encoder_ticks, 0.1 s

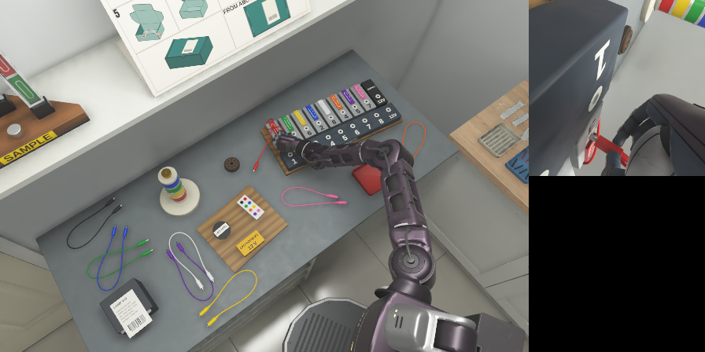R joints 68 71 -113 73 -53 -30 82, 543 -545 74, 55 -75 -38, 81 59 0, 1, tips 14 29 91, 15 47 92, 5 37 53, -9 36 47, -19 35 43. Torso joints 791. Base. Camera 283 125 1261, 19 -38 -91, -91 -41 -2
2821,2856,758,2874,1445,1709,2981,1,14,29,91,15,47,92,5,37,53,-9,36,47,-19,35,43,791,0,0,2048

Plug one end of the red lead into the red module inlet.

2816,2852,757,2870,1443,1706,2985,0,18,53,73,21,25,72,5,37,53,-9,36,47,-18,34,43,791,0,0,2048
